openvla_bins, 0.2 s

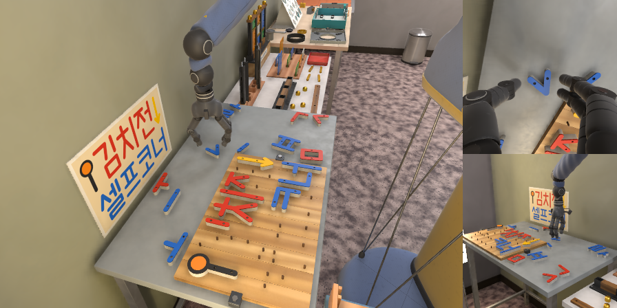R -74 -52 1147, 8 78 62, 100 -7 -3, 71, tips 0 -47 176, 15 46 178, -15 46 178. Base. Camera 724, -5 -78 -62

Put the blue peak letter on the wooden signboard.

128 128 127 128 128 128 120 128 128 128 128 128 128 128 128 128 128 128 128
